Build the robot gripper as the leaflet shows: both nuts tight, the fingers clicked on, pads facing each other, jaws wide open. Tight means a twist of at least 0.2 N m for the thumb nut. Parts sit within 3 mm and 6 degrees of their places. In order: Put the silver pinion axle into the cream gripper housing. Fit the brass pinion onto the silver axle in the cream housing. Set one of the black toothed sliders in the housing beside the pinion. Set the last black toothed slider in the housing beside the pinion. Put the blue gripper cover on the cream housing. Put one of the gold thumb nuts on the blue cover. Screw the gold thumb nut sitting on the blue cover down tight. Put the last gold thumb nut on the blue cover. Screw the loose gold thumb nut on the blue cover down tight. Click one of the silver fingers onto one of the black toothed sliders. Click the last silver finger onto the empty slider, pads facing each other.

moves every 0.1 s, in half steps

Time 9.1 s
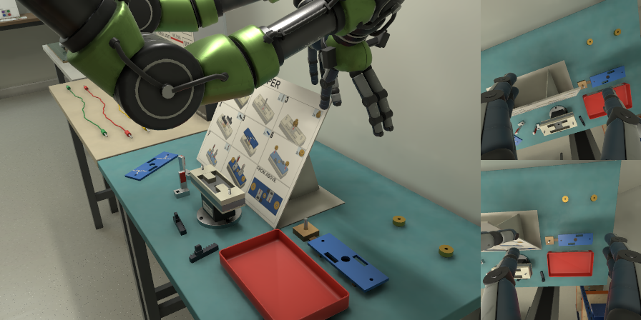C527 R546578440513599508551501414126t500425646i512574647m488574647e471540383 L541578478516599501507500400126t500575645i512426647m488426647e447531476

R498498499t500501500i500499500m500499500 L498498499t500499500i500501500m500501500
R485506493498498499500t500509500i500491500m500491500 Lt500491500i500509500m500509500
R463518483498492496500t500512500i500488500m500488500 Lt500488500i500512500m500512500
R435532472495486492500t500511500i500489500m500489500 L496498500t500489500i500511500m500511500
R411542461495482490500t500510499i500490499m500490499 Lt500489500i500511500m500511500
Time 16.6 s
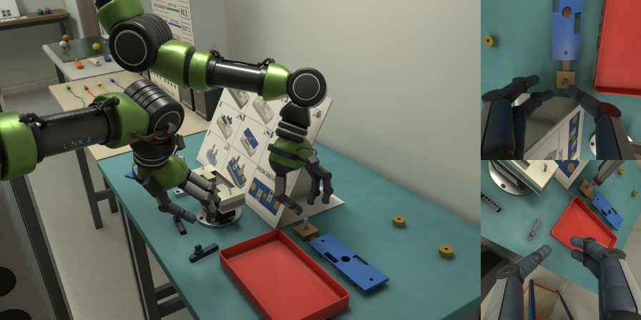C527 R475615423546587516585461466029t500476645i512523647m488523647e410539345 L525629448523597494410519460030t500518646i512460647m488482647e448549481

L499520494
L500530493
L500534493
L500530496
L498524499
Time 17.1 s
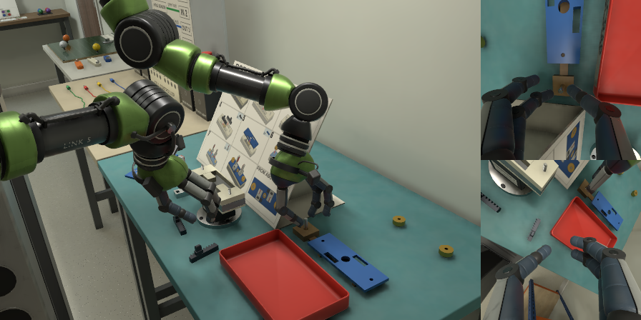C527 R475615423546587516585461466029t500476645i512523647m488523647e410539345 L525636446523597494410518460030t500518646i512460647m488482647e451547480

L498512499
hold
L497500501
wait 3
Lt500493500m500507501
Lm500510499
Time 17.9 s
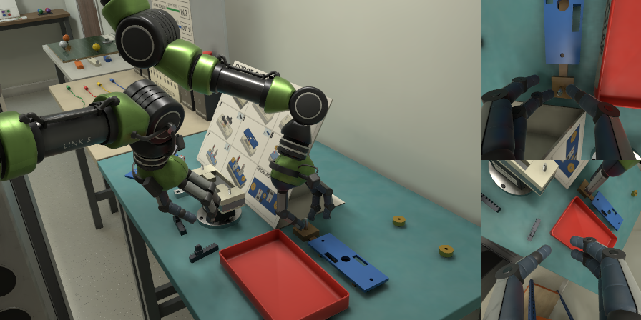C527 R475615423546587516585461466029t500476645i512523647m488523647e410539345 L525638446523597494410519460025t500514646i512460647m488485647e452546479

Lm500511498
Lm500509497
hold
Lm500508497
Lt500497500m500510496
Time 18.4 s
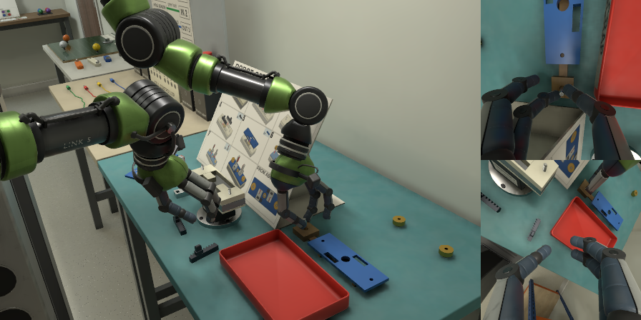C527 R475615423546587516585461466029t500476645i512523647m488523647e410539345 L525638446523597494410519460018t500512646i512460647m488494645e452546479

Lt500496499m500512495
Lt500495498m500513494
Lt500494497m500513493
Lt500494496
hold
hold
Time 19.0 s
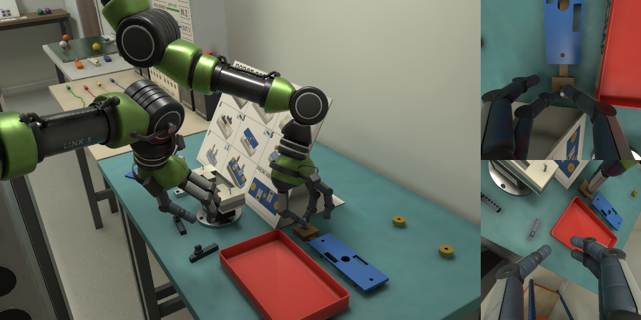C527 R475615423546587516586461466029t500476645i512523647m488523647e410539345 L526638446523597494410519460017t500512645i512460647m488495645e452546479

L497482501500498500500
L494466501
L487442506500494500500
L476428511500490500500
L465412518500484500500
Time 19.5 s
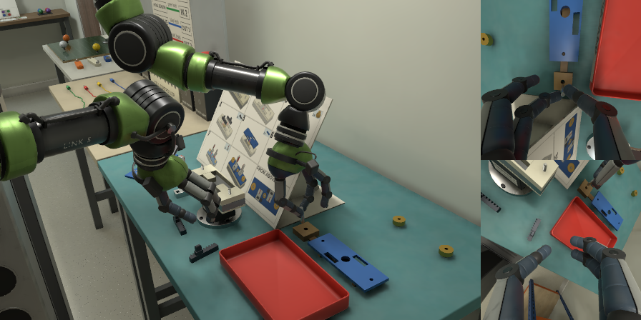C527 R475615423546587516586461466029t500476645i512523647m488523647e410539345 L524629447523597495412518457017t500512645i512460647m488496644e446550481

L453404525500480500500
L437406531500476500500
L423418538500472500500
L406444547500470500500
L392468554500470500500
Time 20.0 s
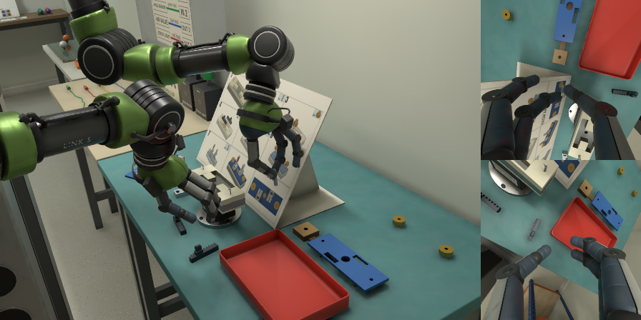C527 R475615423546587516586461466029t500476645i512523647m488523647e409539345 L509610454524597499421519441017t500512645i512460647m488496644e427556487

L381486559500470500500
L377496561500470500500
L388510556500472500500
L403524547499474502500
L435534532501478503500
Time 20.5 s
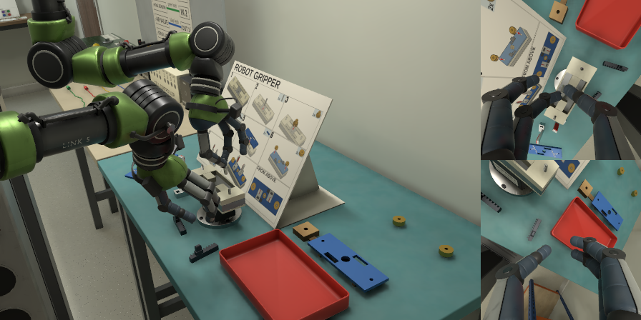C527 R474615423546587516585461466029t500476645i512523647m488523647e409539345 L484610467523597504437518425017t500512645i512460647m488496644e398557494

L465538518502484501500
R502500501 L486530507
L496518502500496500500
L497506501
hold
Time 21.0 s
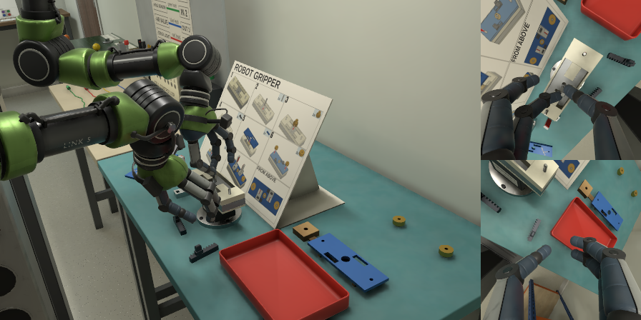C527 R475615423546587516585461466029t500476645i512523647m488523647e410539345 L479616469522597506443518420017t500512645i512460647m488496644e392557495

hold
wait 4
L502500501
hold
hold
L500500500
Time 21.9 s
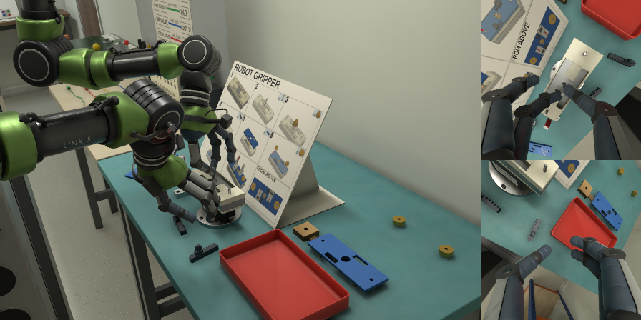C527 R475615423546587516585461466029t500476645i512523647m488523647e410539345 L479616469522597506443518420017t500512645i512460647m488496644e392557495

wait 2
L501502503496500502500
L502504504490500505500
L504506505487500509500
L504508505487500509500
L504508505491500506500
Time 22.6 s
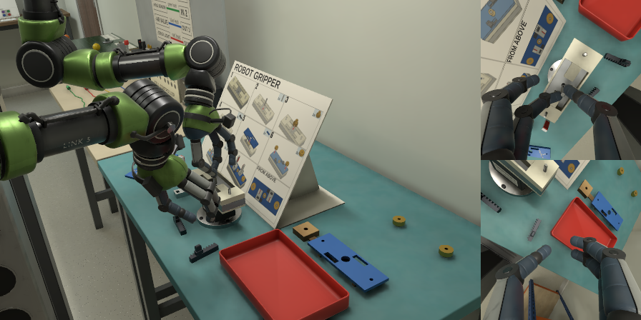C527 R475615423546587516585461466029t500476645i512523647m488523647e410539345 L480617470518598499442510419017t500512645i512460647m488496644e394557494

L501510503493500503500
L499508502
L499508502
hold
hold
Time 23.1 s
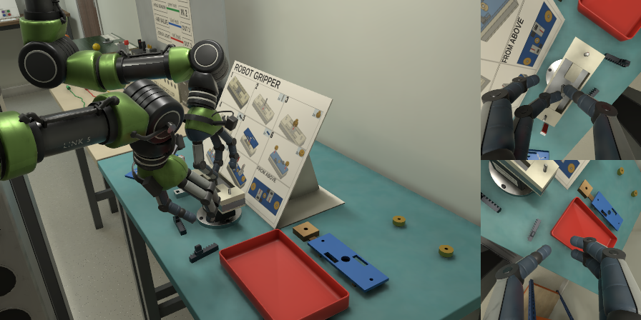C527 R475615423546587516585461466029t500476645i512523647m488523647e410539345 L480619470517598496442507419017t500512645i512460647m488496644e395557493

hold
L500506500
L498512499
L498516499
L499514502
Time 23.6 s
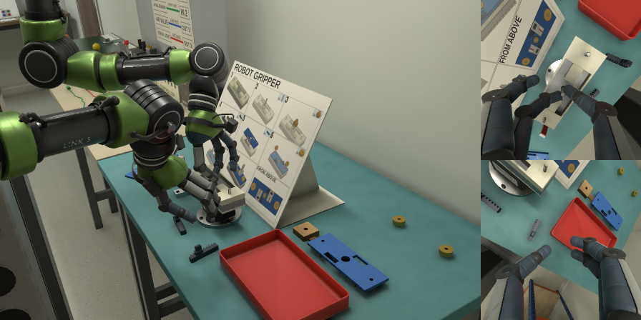C527 R475615423546587516585461466029t500476645i512523647m488523647e410539345 L480621470517598497442507419017t500512645i512460647m488496644e395557493

L499510502
hold
hold
hold
Lt500506501m500490502
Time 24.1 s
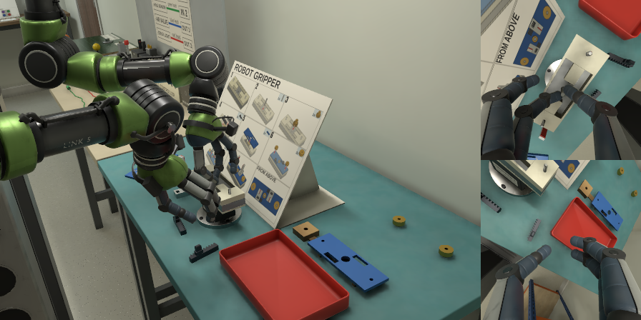C527 R475615423546587516585461466029t500476645i512523647m488523647e410539345 L480622470517598497442507419018t500513645i512460647m488496644e395557493

Lt500510502
Lt500511502m500490502
Lt500509501m500489502
Lt500504501m500495501
Lt500498500m500499501
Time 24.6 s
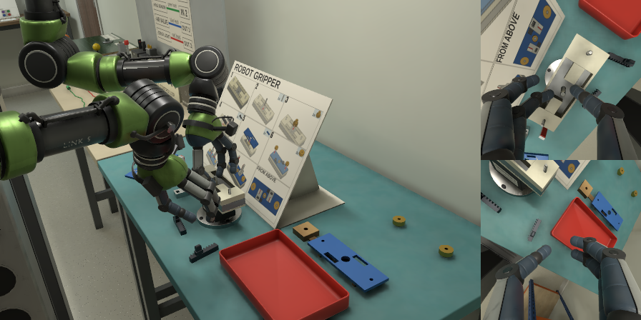C527 R475615424546587516585461466029t500476645i512523647m488523647e410539345 L480622470517598497442507419034t500523647i512460647m488483647e395557493

Lt500491499m500501500
Lt500485497
Lt500484496
Lt500483495m500501500
Lt500496498
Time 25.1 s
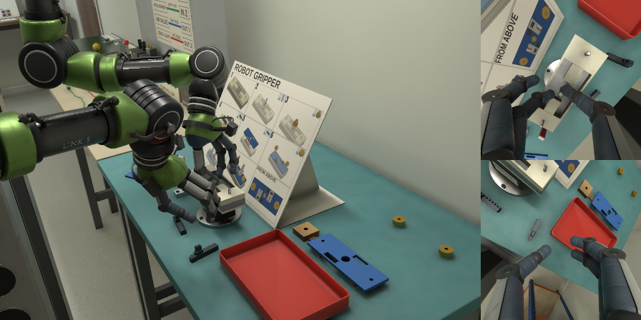C527 R475615423546587516585461466029t500476645i512523647m488523647e410539345 L480622470517598496442507419020t500509645i512460647m488484647e395557493

Lt500502499
Lt500508500
Lt500512501
Lt500512502
Lt500505502
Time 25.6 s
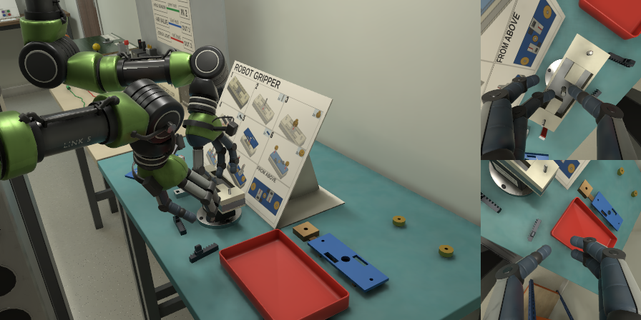C527 R475615424546587516585461466029t500476645i512523647m488523647e410539345 L480622471517598497442507419032t500521645i512460647m488484647e395557493

L501496498t500499502
L498484499t500492501
L499468502499500497500t500489500
L491448513500500493500t500486498
L481438530498498489500t500495498
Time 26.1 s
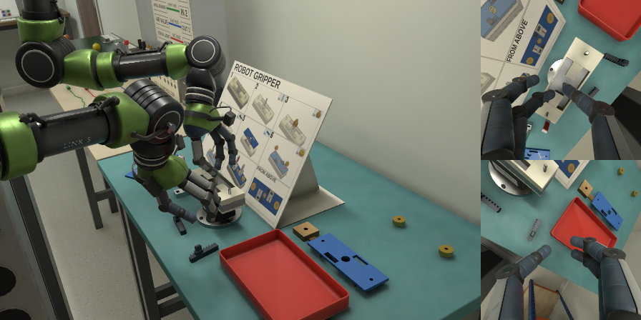C527 R475615423546587516585461466029t500476645i512523647m488523647e410539345 L479615472520598496442509419020t500509646i512460647m488484647e394557493

L468444558498492484500t500503499m500499500
L459462586500486486500t500506500
L454480608505478489500t500505500
L454492620506474494500
L459498626509468501500
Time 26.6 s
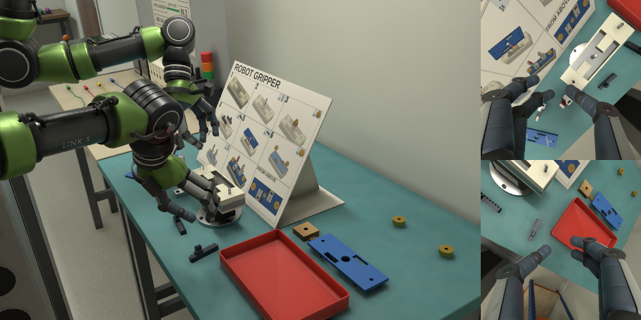C527 R474615423546587516585461466029t500476645i512523647m488523647e410539345 L470608493529596500455514412026t500515645i512460647m488484647e381554485

L464502629511464505500t500501500
L474502633512462503500
L482502636513464499500
L491502637514472490500
L492502638512482481500
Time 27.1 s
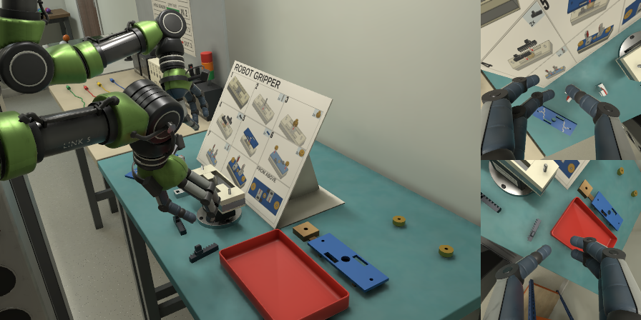C527 R475615423546587516585461466029t500476645i512523647m488523647e410539345 L466609524529594515479522405027t500516645i512460647m488484647e388554475

L493502636512490474500
L497504634513496473500
L504516624511500476500
L513530613506504483500
L522544599502506489500
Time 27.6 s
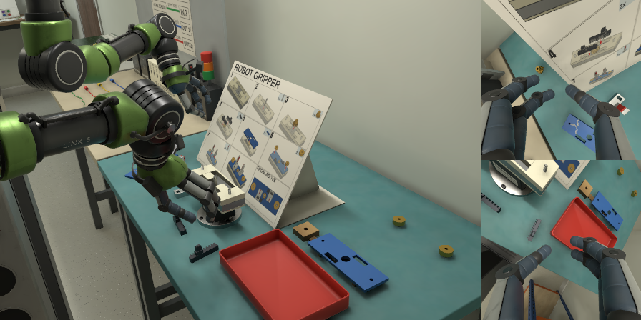C527 R475615423546587516585461466029t500476645i512523647m488523647e410539345 L467612552546586521485530406027t500516645i512460647m488484647e402557480

L531554589497508493500
L534560581496510495500
L533562578495510497500
L531562577494510498500
L531558574496510500500
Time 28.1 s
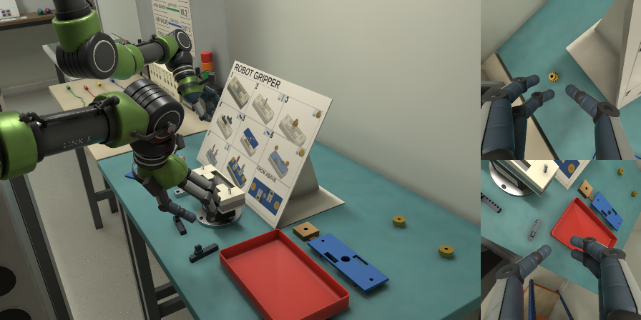C527 R475615424546587516585461466029t500476645i512523647m488523647e410539345 L475626571550586513479527406027t500516645i512460647m488484647e413558501

L527548562496508500500
L520536546
L512522526498502499500
L504510512
hold
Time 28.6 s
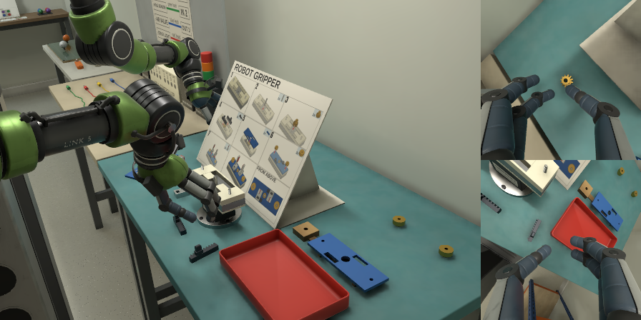C527 R475615424546587516585461466029t500476645i512523647m488523647e410539345 L478633579551585510476525406027t500516645i512460647m488484647e419555515

hold
hold
hold
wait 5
Lt500505500m500494500
hold
